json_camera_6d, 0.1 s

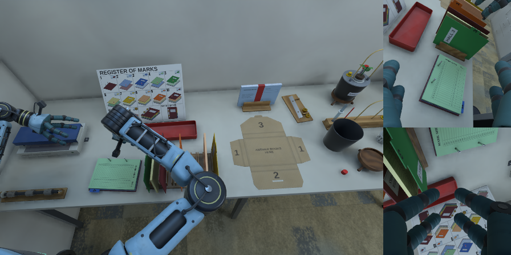R -233 40 783, -14 27 95, -96 -27 -6, 17, tips 18 -17 131, 19 17 131, -19 17 131, -19 -17 131. L -494 14 836, 89 32 34, 17 46 -87, 112, tips 19 66 131, 19 -66 131, -19 -66 131, -19 66 131. Base. Camera 909, -3 -58 -81
{"right": {"position": [-0.233, 0.040, 0.783], "rotation": [-0.246, 0.923, -0.297, -0.960, -0.275, -0.058], "gripper": 0.017, "thumb": [0.018, -0.017, 0.131], "index": [0.019, 0.017, 0.131], "middle": [-0.019, 0.017, 0.131], "ring": [-0.019, -0.017, 0.131]}, "left": {"position": [-0.494, 0.014, 0.836], "rotation": [0.432, -0.830, -0.352, 0.171, 0.459, -0.872], "gripper": 0.112, "thumb": [0.019, 0.066, 0.131], "index": [0.019, -0.066, 0.131], "middle": [-0.019, -0.066, 0.131], "ring": [-0.019, 0.066, 0.131]}, "base": [0.000, 0.000, 0.000]}

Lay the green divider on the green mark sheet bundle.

{"right": {"position": [-0.219, 0.050, 0.779], "rotation": [-0.117, 0.891, -0.438, -0.992, -0.129, 0.001], "gripper": 0.017, "thumb": [0.018, -0.017, 0.131], "index": [0.019, 0.017, 0.131], "middle": [-0.019, 0.017, 0.131], "ring": [-0.019, -0.017, 0.131]}, "left": {"position": [-0.494, 0.014, 0.836], "rotation": [0.432, -0.830, -0.352, 0.171, 0.459, -0.872], "gripper": 0.112, "thumb": [0.019, 0.066, 0.131], "index": [0.019, -0.066, 0.131], "middle": [-0.019, -0.066, 0.131], "ring": [-0.019, 0.066, 0.131]}, "base": [0.000, 0.000, 0.000]}
